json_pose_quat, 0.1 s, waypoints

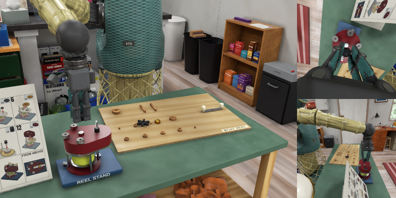R 946 -123 206, -1 0 -100, -92 -40 0, 22. Camera 1755 49 631, -91 3 -42, 3 100 2
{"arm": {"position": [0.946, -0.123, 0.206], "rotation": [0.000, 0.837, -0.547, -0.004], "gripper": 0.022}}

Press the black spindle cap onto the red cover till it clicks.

{"arm": {"position": [0.948, -0.126, 0.170], "rotation": [0.000, 0.839, -0.543, -0.001], "gripper": 0.011}}
